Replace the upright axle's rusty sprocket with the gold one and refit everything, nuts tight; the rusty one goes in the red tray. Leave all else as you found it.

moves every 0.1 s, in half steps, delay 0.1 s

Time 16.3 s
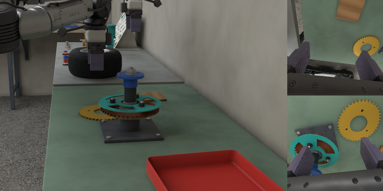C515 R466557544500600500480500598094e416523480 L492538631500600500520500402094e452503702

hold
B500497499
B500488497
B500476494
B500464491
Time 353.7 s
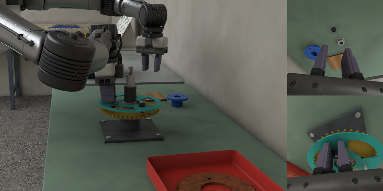C515 R479578523507600498525500597014e465536443 L510565572500600500405500531030e471512644

R505500510502602500510
R503500508502562500509
R500500504500522500500
hold
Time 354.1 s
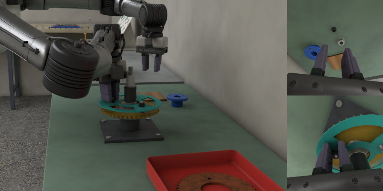C515 R479578524505600495575500566024e466539446 L510565572500600500405500531030e471512644

R502500498500492500500
R497500494502454500500
R495500492500412500500
R495500490500394500500
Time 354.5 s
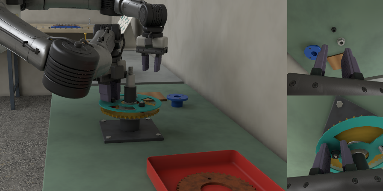C515 R479578524506600496557500582023e465537444 L510565572500600500405500531030e471512644

R497500490500390500500e496472476
R499500488500390500500e494472477
R503498488500390500500e492476479
R505500489500390500500e492478481
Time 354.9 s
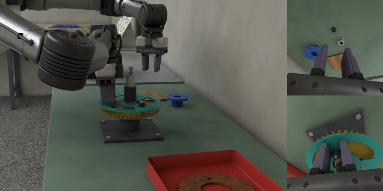C515 R478578521507600502478500598023e464531439 L510565572500600500405500531030e471512644

R507500491500390500500e497474486
R507500493500390500500
R508500495500398500484
R506500497500436500500
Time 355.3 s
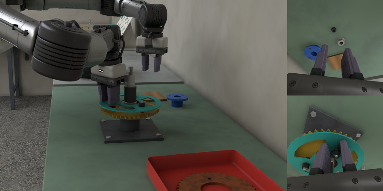C515 R480578519503600506413500549023e463527436 L510565572500600500405500531030e471512644

hold
hold
hold
hold
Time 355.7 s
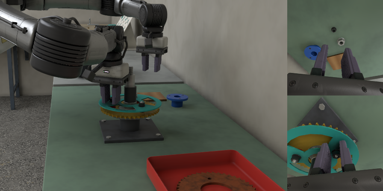C515 R480578519502600507405500532015e463527436 L510565572500600500405500531030e471512644

hold
hold
R500500500500508500500
R496500502500546500500
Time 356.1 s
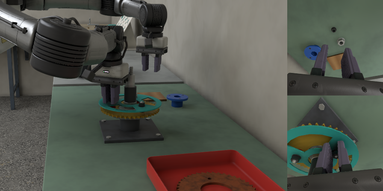C515 R480578519502600507406500535014e463527436 L510565572500600500405500531030e471512644

R492500505500588500500
R493500507500606500500
R493500509500608500500e505518514
R495500511500608500500e508518517
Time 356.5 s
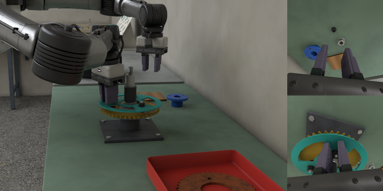C515 R479578521507600503454500589014e464531438 L510565572500600500405500531030e471512644

R497500510500610502500e508520521
R499500512500610500500e508522523
R501500512500610500500e508522523
R503500512502610500500e506524521
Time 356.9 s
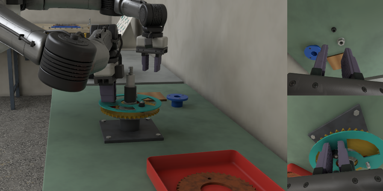C515 R479578523506600497535501594014e465535443 L510565572500600500405500531030e471512644

R505500512502602500510e504524520
R503500508502564500509e501514512
hold
hold
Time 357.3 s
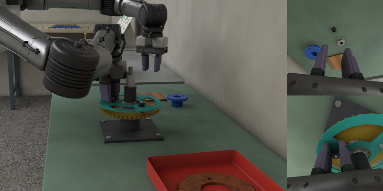C515 R479578524505600495575500566024e466538446 L510565572500600500405500531030e471512644

R500500498500492500500
R497500494500454500500
R495500492500412500500
R495500490500392500500
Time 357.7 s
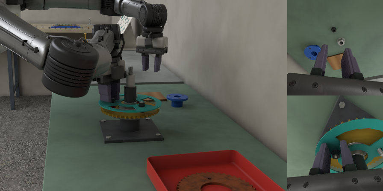C515 R479578523506600497549500587023e465537444 L510565572500600500405500531030e471512644

R497500488500390500500
R501500488500390500500e494472477
R503500490500390500500e496468478
R503500490500390500500
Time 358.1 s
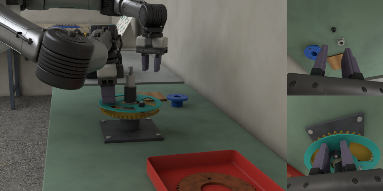C515 R479578521507600502468500595023e464531439 L510565572500600500405500531030e471512644

R505500491500390500500
R507500493500390500500
R510498495500398500484
R508498495500436500500
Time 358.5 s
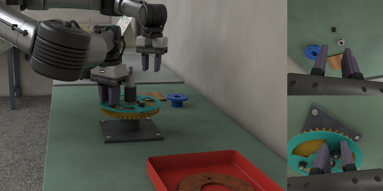C515 R480578519503600506409500541023e463527436 L510565572500600500405500531030e471512644

R502500498
hold
hold
hold
hold
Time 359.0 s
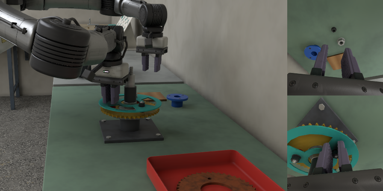C515 R480578519502600507405500532014e463527436 L510565572500600500405500531030e471512644

hold
R496502502498546500500
R492502505498592500500e503514508
R493502507500608500500e505512514
R493502509500610500500
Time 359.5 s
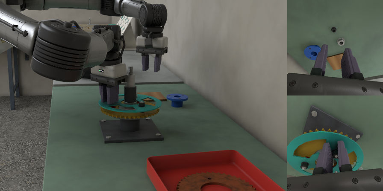C515 R479578520505600504436500577014e463529438 L510565572500600500405500531030e471512644

R495502511500612500500
R497502512500612500500
R499502512500610500500
R501502512500610500500
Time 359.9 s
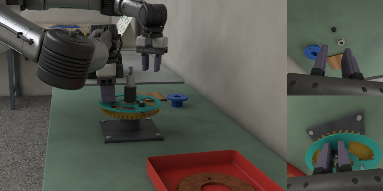C515 R478578522507600499515500599014e465534442 L510565572500600500405500531030e471512644

R503502512500610500500e509520525
R505502510502604500510
R505502508502566500509
R500502504500522500500
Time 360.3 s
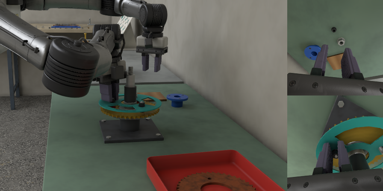C515 R479578524504600495574500567019e466538446 L510565572500600500405500531030e471512644

hold
R500500498500492500500
R498500496500454500500
R495498492500412500500
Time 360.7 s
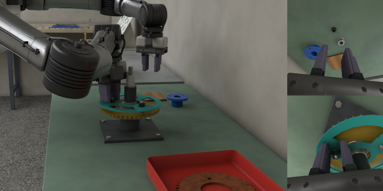C515 R479578524505600495565500576023e466538445 L510565572500600500405500531030e471512644

R495498490500394500500
R499500488500390500500e493472473
R501500488500390500500e493470475
R503498490500390500500e494474479
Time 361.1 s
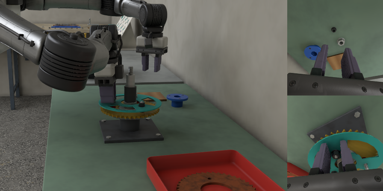C515 R479578522507600501488500599023e464532440 L510565572500600500405500531030e471512644

R503500492500390500500e494476481
R505500491500390500500
R507500491500390500500
R509500493500396500484
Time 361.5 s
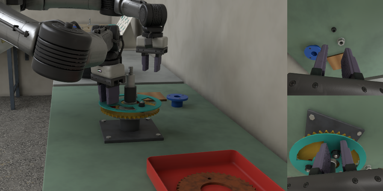C515 R480578520504600506418500558023e463528437 L510565572500600500405500531030e471512644

R506500497500436500500
R502500500500478500500
hold
hold
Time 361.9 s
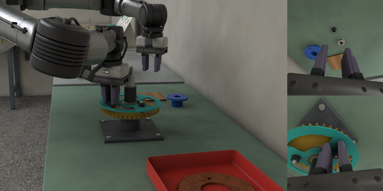C515 R480578519502600507405500532014e463527436 L510565572500600500405500531030e471512644

hold
R500500500500508500500
R496500502500546500500
R492500505500588500500
R493500507500606500500e505512514
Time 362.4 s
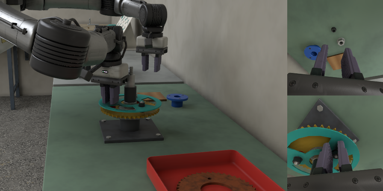C515 R480578520504600506416500554014e463529437 L510565572500600500405500531030e471512644

R493500509500610500500
R495500511500610500500
R497500512500610500500
R499500512500610500500
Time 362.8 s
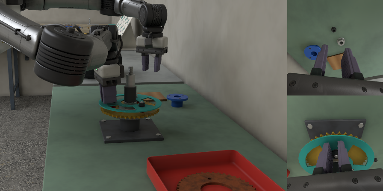C515 R478578521507600501484500599014e465533441 L510565572500600500405500531030e471512644

R501500512502608500500e508518523
R505500512502610500500
R505500510502602500510
R505500508500564500509
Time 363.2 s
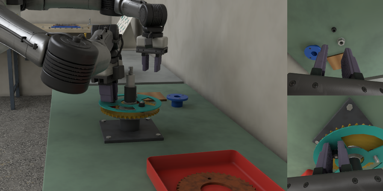C515 R479578524505600495562500579014e466538446 L510565572500600500405500531030e471512644

R502500504500522500500
hold
R498500498502492500500
R495500494502452500500
